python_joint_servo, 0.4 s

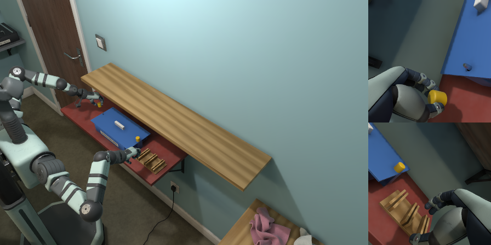R joints 153 93 51 137 68 19 -52, 438 -331 916, 29 1 -96, 96 5 29, 46, tips 12 10 105, 20 69 105, 5 68 105, -8 34 55. L joints 137 42 37 111 26 11 -56, 574 192 899, 26 4 -96, -86 45 -22, 15, tips 12 -25 104, 21 -52 106, 5 -52 105, -8 -36 47. Torso joints 600. Base. Camera -100 -1203 2116, 53 50 -69, 70 -72 1
right.servo_j([2.677, 1.623, 0.898, 2.399, 1.188, 0.340, -0.902])
right.gripper.move(0.046)
right.move_thumb(0.012, 0.010, 0.105)
right.move_index(0.020, 0.069, 0.105)
right.move_middle(0.005, 0.068, 0.105)
right.move_ring(-0.008, 0.034, 0.055)
left.servo_j([2.390, 0.735, 0.652, 1.940, 0.454, 0.198, -0.978])
left.gripper.move(0.015)
left.move_thumb(0.012, -0.025, 0.104)
left.move_index(0.021, -0.052, 0.106)
left.move_middle(0.005, -0.052, 0.105)
left.move_ring(-0.008, -0.036, 0.047)
torso.move(0.600)
base.move(0.000, 0.000, 0.000)

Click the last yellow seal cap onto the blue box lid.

right.servo_j([2.677, 1.623, 0.898, 2.399, 1.187, 0.340, -0.903])
right.move_thumb(0.012, 0.011, 0.105)
right.move_index(0.020, 0.070, 0.105)
right.move_middle(0.005, 0.069, 0.105)
left.servo_j([2.433, 0.577, 0.708, 1.980, 0.670, 0.231, -0.634])
left.gripper.move(0.000)
left.move_thumb(0.015, -0.047, 0.096)
left.move_index(0.017, -0.037, 0.100)
left.move_middle(0.005, -0.044, 0.102)
